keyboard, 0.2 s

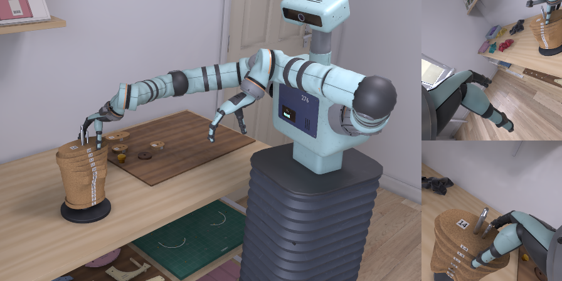R -335 672 1374, -24 94 -24, -74 -2 67, 79, tips 13 -6 105, 18 84 106, 3 85 106. L 76 512 1136, 0 100 0, 86 0 50, 81, tips 13 10 103, 18 -89 104, 3 -90 105. Base. Camera 1668, 3 42 90, 100 -6 0

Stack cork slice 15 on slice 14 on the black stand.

R> r14 w1 z2 index 0 1 -1
